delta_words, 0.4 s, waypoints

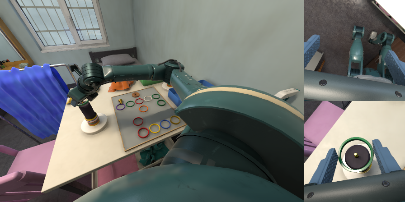R -328 299 359, -66 71 25, 35 -1 94, 60. L -391 146 -48, 0 100 0, 65 0 76, 110. Base. Head -50 41. Camera 489, 0 65 76, 100 0 0

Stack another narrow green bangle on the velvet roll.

R right 1 down 54 tipaway 0 close 10 L right 0 B500500500 E500500
